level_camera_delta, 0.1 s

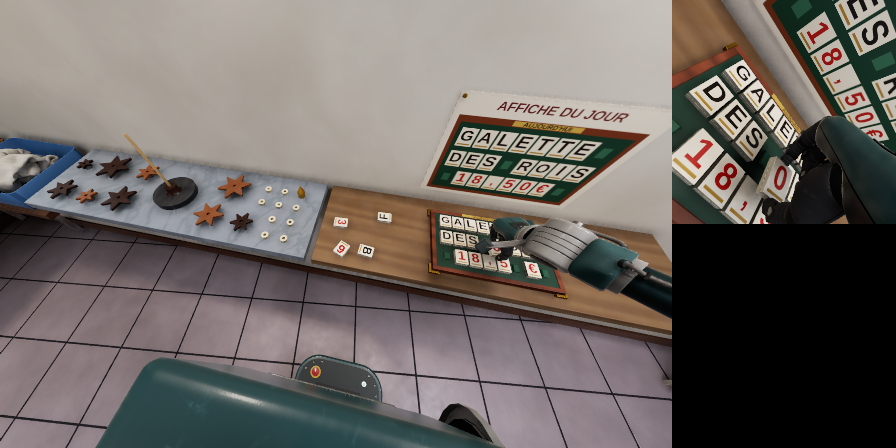R 424 526 285, 27 96 -3, 10 0 99, 23, tips 15 20 124, 15 73 125, 7 44 66, -10 41 59, -22 41 54. Base. Camera 1465, 0 82 57, 100 0 0

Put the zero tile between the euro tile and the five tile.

R542506471500509500485t500505499i500495499m500500499r500500499l500500498 B500500500
